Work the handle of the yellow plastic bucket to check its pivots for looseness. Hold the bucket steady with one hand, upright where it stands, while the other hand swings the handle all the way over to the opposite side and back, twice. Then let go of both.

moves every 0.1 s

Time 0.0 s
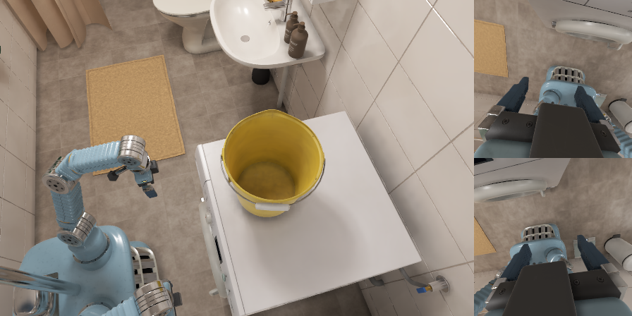C564 R449762260500600500526500404094e386743230 L422762358500600500526500404094e354745357

R499499500 L499499500
R499496500 L499496500
R499490500e501492501 L499490500e501492500
R500483500e500483500 L499483499e500483500
R499476499e500478500 L499476499e501478500
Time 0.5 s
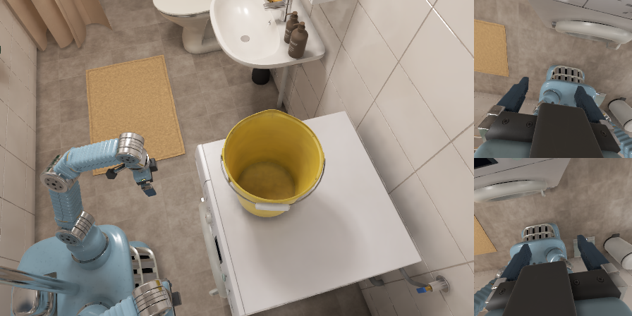C564 R449757260500600500526500404094e387740230 L422758357500600500526500404094e354741357

R499471499e503479504 L500471500e503478496
R499472500e503479504 L500472500e503478496
R499475500e501478502 L499475499e501478498
R499477500e500478500 L499476500e500478501
R499477500e500478500 L499476500e500478501
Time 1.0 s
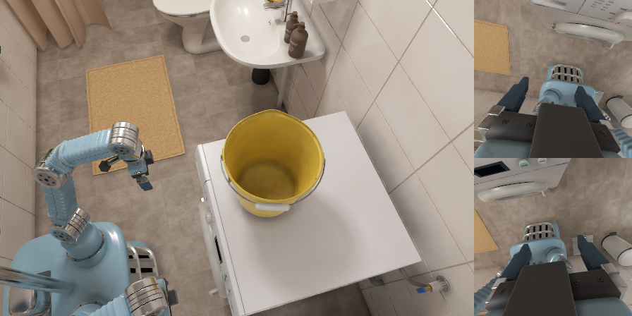C564 R449744260500600500526500404094e387728231 L422744358500600500526500404094e355729355

R500477499e501478500 L499477500e500478501
R499478499e500478499 L499478499e500479503
R499483500e498478497 L499483500e498479504
R499490500e498486497 L499490500e497486503
hold
